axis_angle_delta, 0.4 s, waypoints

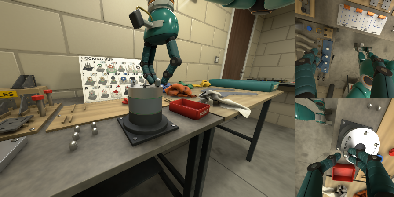R 364 -258 1001, 0 -1 -100, 99 12 0, 17, tips 0 -18 145, 12 17 147, -12 17 146. L 339 403 1263, 0 0 -100, 0 -100 0, 126, tips 0 75 145, 12 -74 147, -12 -74 147. Base. Head -40 15. Camera 175 -60 1019, 74 -62 -26, -64 -77 0

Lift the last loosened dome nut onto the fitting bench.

right position: 0.0 0.2 0.0; rotation: 0.00 0.00 -1.00 53.7; gripper: 1.8; thumb: 0.0 0.0 0.0; middle: 0.0 0.0 0.0
left position: 0.0 0.0 0.0
base: 0.0 0.0 0.0
